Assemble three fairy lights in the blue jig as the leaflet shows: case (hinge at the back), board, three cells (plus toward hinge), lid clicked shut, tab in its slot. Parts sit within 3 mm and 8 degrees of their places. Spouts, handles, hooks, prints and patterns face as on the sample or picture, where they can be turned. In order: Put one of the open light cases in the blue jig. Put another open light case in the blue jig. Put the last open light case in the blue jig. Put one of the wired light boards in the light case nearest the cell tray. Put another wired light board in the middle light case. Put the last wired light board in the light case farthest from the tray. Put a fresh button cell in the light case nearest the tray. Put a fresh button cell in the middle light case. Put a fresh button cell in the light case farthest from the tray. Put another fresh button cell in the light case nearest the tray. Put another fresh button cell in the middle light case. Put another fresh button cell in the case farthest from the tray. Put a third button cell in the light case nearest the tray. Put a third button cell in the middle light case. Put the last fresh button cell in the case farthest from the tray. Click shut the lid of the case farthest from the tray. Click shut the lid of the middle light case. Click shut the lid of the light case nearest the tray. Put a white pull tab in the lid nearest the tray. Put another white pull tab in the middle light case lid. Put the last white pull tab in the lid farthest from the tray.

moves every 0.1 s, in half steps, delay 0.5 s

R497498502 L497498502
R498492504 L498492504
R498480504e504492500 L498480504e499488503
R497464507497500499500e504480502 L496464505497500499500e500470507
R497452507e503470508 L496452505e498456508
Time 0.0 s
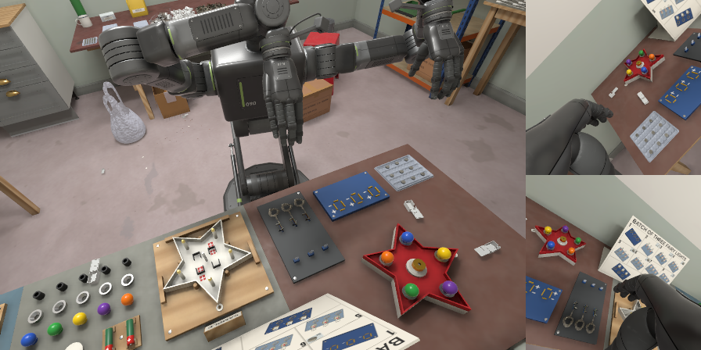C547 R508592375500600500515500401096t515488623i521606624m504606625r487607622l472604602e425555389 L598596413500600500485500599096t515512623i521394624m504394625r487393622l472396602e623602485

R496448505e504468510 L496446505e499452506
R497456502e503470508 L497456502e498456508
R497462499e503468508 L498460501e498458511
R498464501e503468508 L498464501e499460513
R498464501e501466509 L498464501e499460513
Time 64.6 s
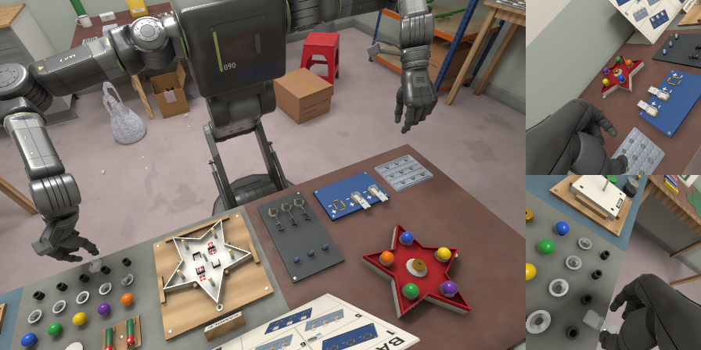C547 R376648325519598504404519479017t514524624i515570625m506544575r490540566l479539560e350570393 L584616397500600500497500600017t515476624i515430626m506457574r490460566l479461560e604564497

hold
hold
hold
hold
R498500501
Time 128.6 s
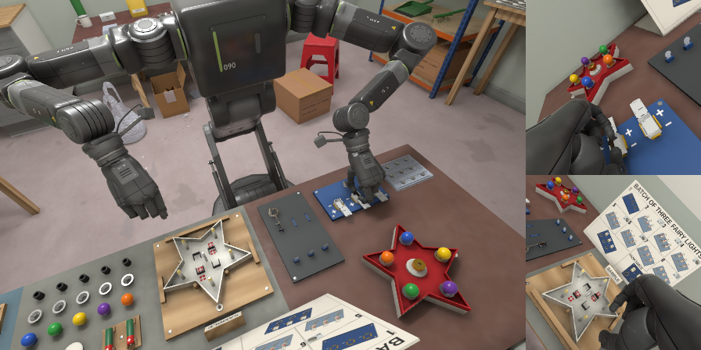C547 R432616336500600500567500425017t515524624i515569625m507543574r490540566l479539560e348565395 L555654366499600495461504592007t518469607i518438609m507456568r490458560l479460555e599586446

L500496500
L502494499497500499500m499500501r500500502
L505492497496502498500l500501501
L508492495495504496500r500501501
L514494491493504493500m500500501r500501501
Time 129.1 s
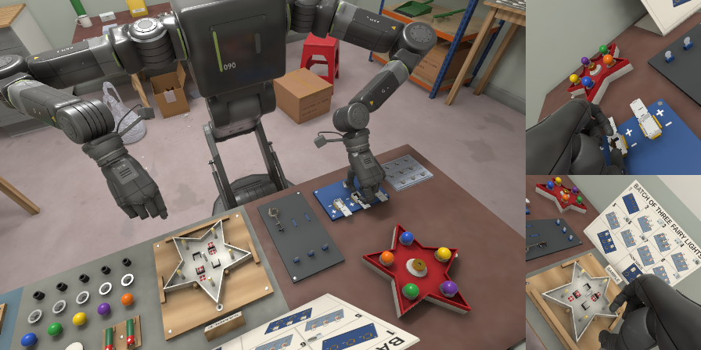C547 R432616336500600500567500425017t515524624i515569625m507543574r490540566l479539560e348565395 L555654366499600495461504592010t518471606i517435608m507456572r490458562l479460557e599586446

L512498493493504493500l501501501
L508504495495504496500r500501501
L505508497
L503510501
hold
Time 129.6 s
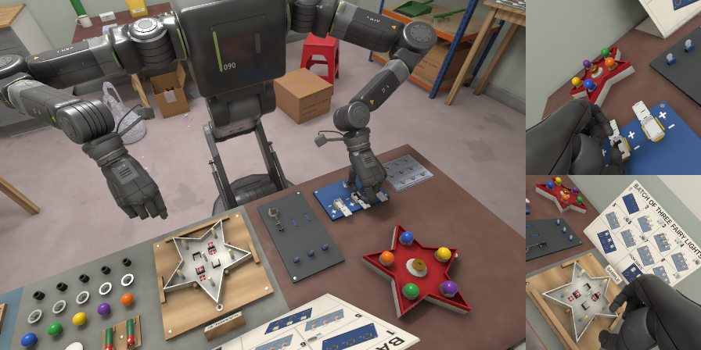C547 R432616336500600500567500425017t515524624i515569625m507543574r490540566l479539560e348565395 L555652365501600493462507592010t517470606i517435608m506456574r490458564l478460559e600586447

hold
L501492502
L501482502e503486498
L502474499
L500478500
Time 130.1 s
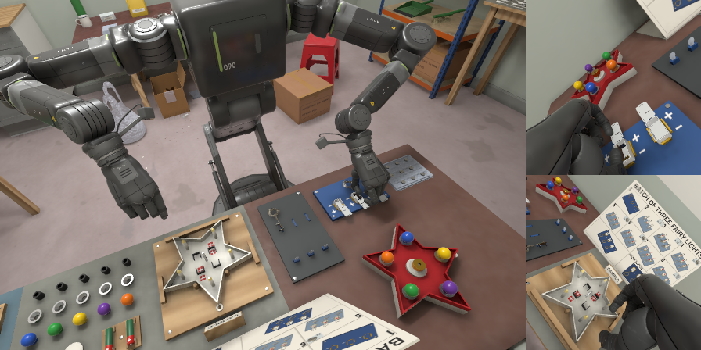C547 R432616336500600500567500425017t515524624i515569625m507543574r490540566l479539560e348565395 L557653364504599489465512593010t517470606i517435608m506456574r490460566l479461560e600586448

L500484500
hold
hold
hold
hold
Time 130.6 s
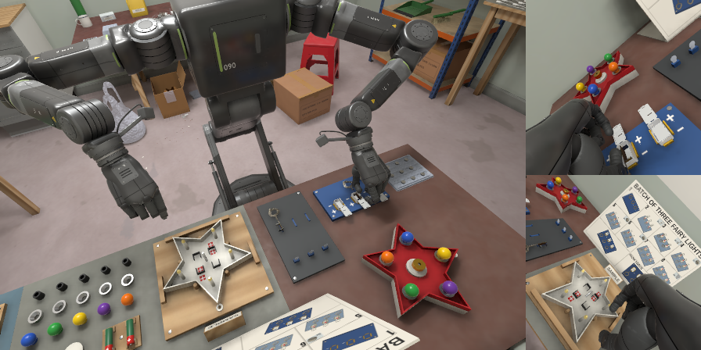C547 R432616336500600500567500425017t515524624i515569625m507543574r490540566l479539560e349565395 L558651364504599489465512593009t517470606i517435608m506456574r490460566l479461560e600584447

hold
L498500501
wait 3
L501494502
L500488500
L493482497
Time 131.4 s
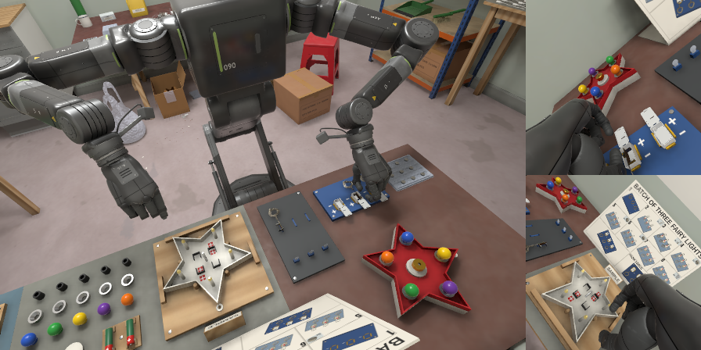C547 R432616336500600500567500425017t515524624i515569625m507543574r490540566l479539560e348565395 L557649363504599489465512593009t517470606i517435608m506456574r490460566l479461560e600584447

L482478495
L462480489
L442484482503500501500
L417494474506498501500e461508423
L404502468507498503500e447512413
L396506466507498503500e436518410
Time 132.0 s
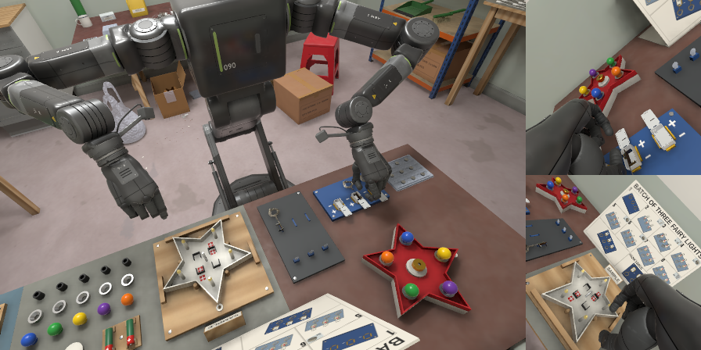C547 R432616336500600500567500425017t515524624i515569625m507543574r490540566l479539560e348565395 L557647363504599489465512593009t517470606i517435608m506456574r490460566l479461560e600583447

L394508467506500501500e427522414
L393508466506500501500e418524419
L396506466505498504500e415518429
L400508469505498504500e416516437
L409510472504500502500e419514447
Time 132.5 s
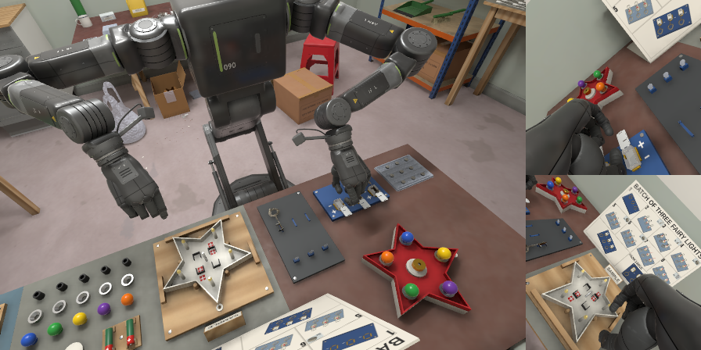C547 R432616336500600500567500425017t515524624i515569625m507543574r490540566l479539560e348565395 L542644359503600491464509593009t517470606i517435608m506456574r490460566l479461560e592585431

L431516480503500501500
L448518485501500502500
L472520494501500502500
L489518498
L500514500
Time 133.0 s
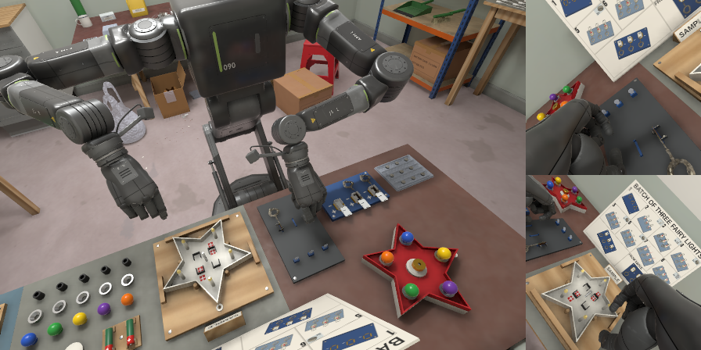C547 R431616336500600500567500425017t515524624i515569625m507543574r490540566l479539560e349565395 L513647349501600497463503593009t517470606i517435608m506456574r490460566l479461560e571590411

L501508502
L501502502
hold
hold
hold
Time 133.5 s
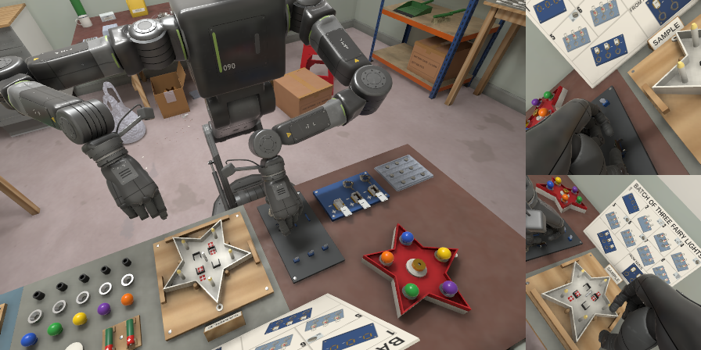C547 R432616336500600500567500425017t515524624i515569625m507543574r490540566l479539560e349566395 L499652345500600500463500593009t517470606i517435608m506456574r490460566l479461560e559594405

hold
hold
L502496503
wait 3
L503502501
L503506501
L501510502
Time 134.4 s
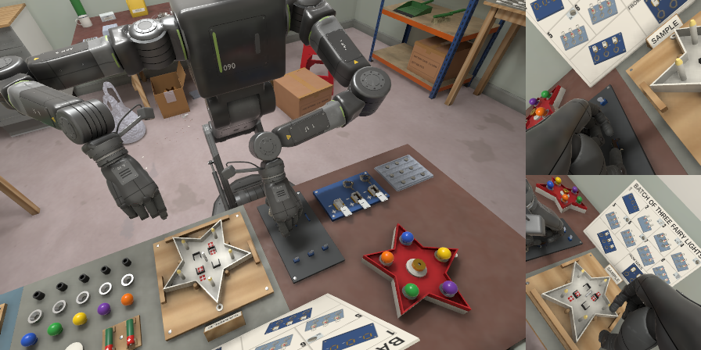C547 R432616336500600500567500425017t515524624i515569625m507543574r490540566l479539560e349566395 L498654345500600500463500593009t517470606i517435608m506456574r490460566l479461560e559595406

L500512500
L500510500
L499504503
hold
L502502503t500501501
hold
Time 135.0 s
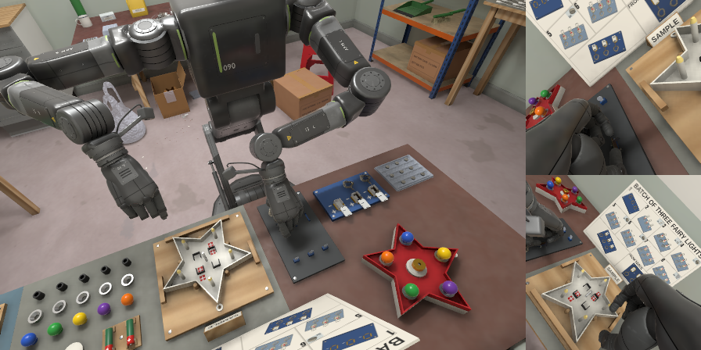C547 R432616336500600500567500425017t515524624i515569625m507543574r490540566l479539560e349566395 L499655345500600500463500593009t517470606i517435608m506456574r490460566l479461560e559596406

hold
Lt500496500i501505500
hold
Lt500496500i501505500
Lt500500499i500501499
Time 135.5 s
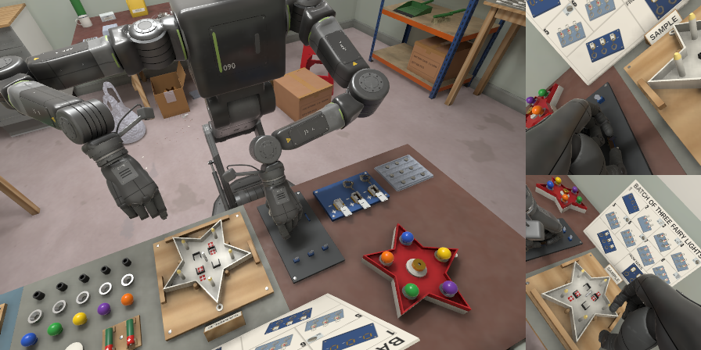C547 R431616336500600500567500425017t515524624i515569625m507543574r490540566l479539560e349566395 L498656345500600500463500593009t518470606i517435608m506456574r490460566l479461560e559596406

Lt499498498i500504497m500500498r500500498l500499498
Lt500497498m500500497r500500497l500500497
Li501504499m500500497
L501496502t500497499i501503499m500500497r500500497l500500497
L501492502m500500497r500500497
L501488502t499498500m500500497
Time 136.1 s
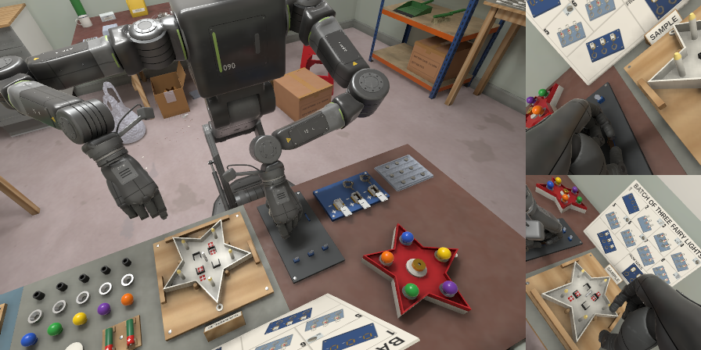C547 R431616336500600500567500425017t515524624i515569625m507543574r490540566l479539560e349566395 L498656345500600500463500593007t518469607i518438609m506456574r490460566l479461560e559596406

L500484504r499499499l500499499
L498478508t500498499e501486494
L495472518i500502499e501484494
L491466527e502486496
L489460535e505488497
